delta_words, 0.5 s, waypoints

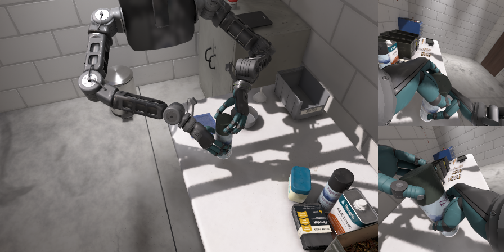R 104 886 742, 79 57 21, 26 0 -97, 58, tips 14 11 124, 21 83 125, 3 85 125, -13 83 121. L 93 783 740, -67 67 -31, -41 2 91, 64, tips 15 -8 124, 21 -85 125, 4 -88 125, -12 -88 122. Base. Camera 1029, -3 73 68, 100 4 0

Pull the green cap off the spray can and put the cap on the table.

R up 1 near 1 close 15t509561472i499463490m501479495r501490499 L up 1 close 23t501474497i500517499m500509499r500507500 B500500500
